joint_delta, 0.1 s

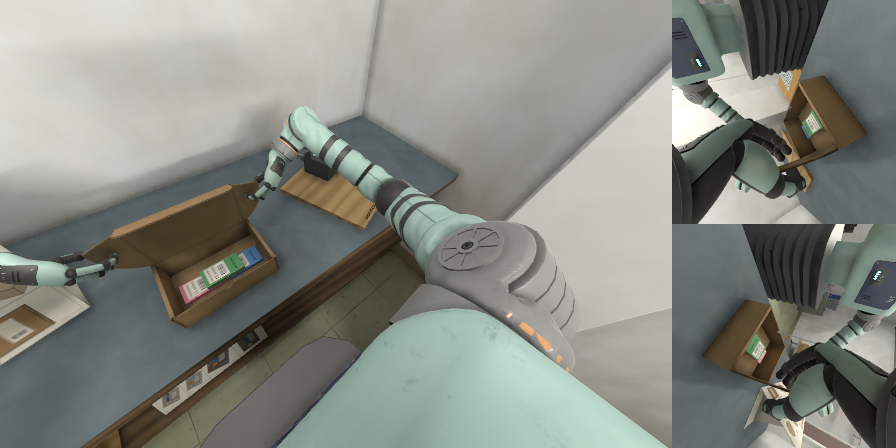R joints 46 42 -15 75 140 -111 -104, 545 -194 176, 51 61 -61, -80 59 -8, 30, tips 13 18 105, 18 60 105, 4 60 105. L joints 50 36 -19 75 135 -106 -103, 551 128 177, 48 -63 -61, 83 56 8, 31, tips 13 -17 104, 18 -60 105, 3 -60 105. Torso joints 271. Base. Camera 103 -53 591, 43 -45 -79, -66 -75 7

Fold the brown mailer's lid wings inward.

R500500500500501499500491t500505500i500495500m500495500 L500500501499501500499492t500496500i500505500m500505500 B500500500
